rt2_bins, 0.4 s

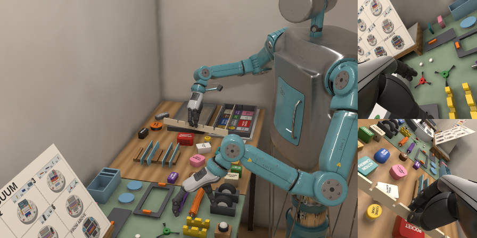R 371 -373 874, 4 4 -100, 63 77 6, 0, tips 15 40 124, 24 53 126, 7 55 125. L 524 239 906, 0 0 -100, -100 0 0, 96, tips 15 12 123, 21 -106 124, 4 -106 125. Base. Camera 758 1203 1668, -18 -89 -43, -98 21 -3

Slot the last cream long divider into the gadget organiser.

0 84 105 128 129 127 210 253 128 128 128 128 128 128 128 128 128 128 128 128 128 128 128 0 128 128 128 128 128 128 128 128 128 128 128 128
